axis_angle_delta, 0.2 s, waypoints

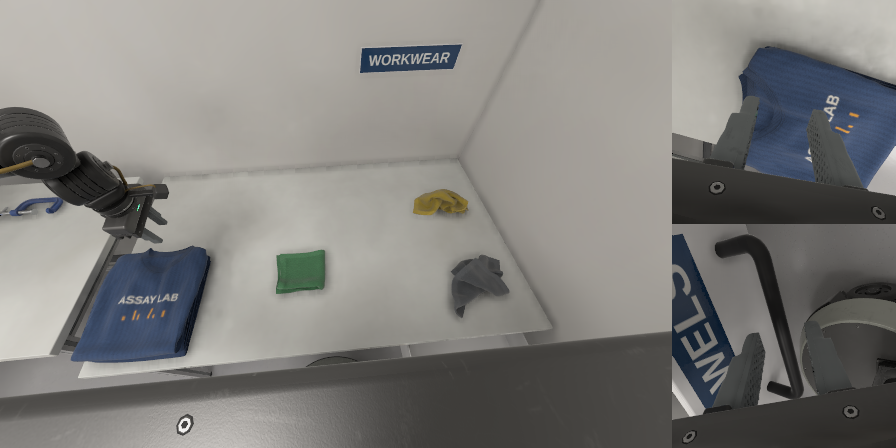R -80 -433 666, 57 1 -82, -82 0 -57, 34. L 496 406 1061, 14 0 -99, -99 -1 -14, 40. Base. Head -5 55. Camera 122 -6 1571, 57 -5 -82, -9 -100 0

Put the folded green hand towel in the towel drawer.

right position: -1.6 0.0 3.0; rotation: 0.35 -0.85 -0.39 0.2; gripper: 3.7
left position: 0.0 0.0 0.0
base: 0.0 0.0 0.0
head: 0.2 -0.1
